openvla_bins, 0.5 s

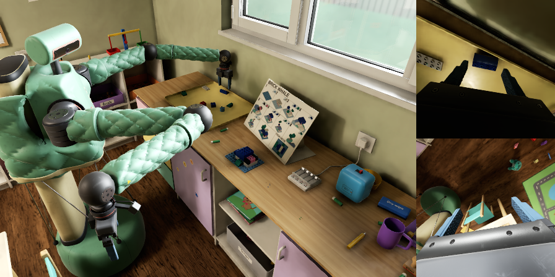R -278 298 894, 3 81 58, 24 56 -79, 110. L 115 -372 2117, 3 81 58, 73 38 -57, 75. Camera 1712, -3 -81 -58

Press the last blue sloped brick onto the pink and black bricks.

128 128 128 128 128 128 255 129 147 142 128 128 128 175
